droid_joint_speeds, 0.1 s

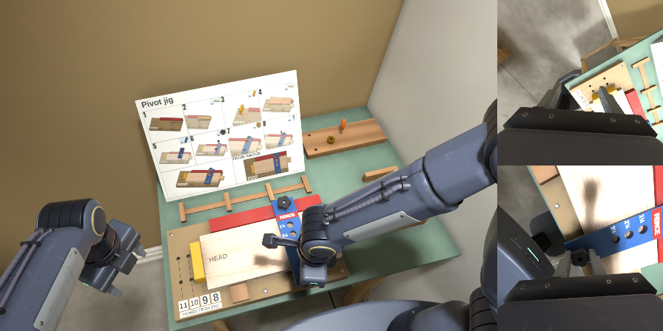R joints -48 41 0 123 -24 33 -3, 271 30 942, 0 1 -100, 95 -30 0, 33. L joints 99 23 89 114 -46 69 -119, 330 394 1040, 0 0 -100, 81 -59 0, 73. Torso joints 577. Base. Camera 81 177 1673, 57 -10 -82, -23 -97 -4

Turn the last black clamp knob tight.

[-0.40, 0.06, -0.49, -0.06, 0.69, -0.03, 1.58, 1.00, 0.00, 0.00, 0.00, 0.00, 0.00, 0.00, 0.00, 0.34, 0.000, 0.000, 0.000, 0.00]
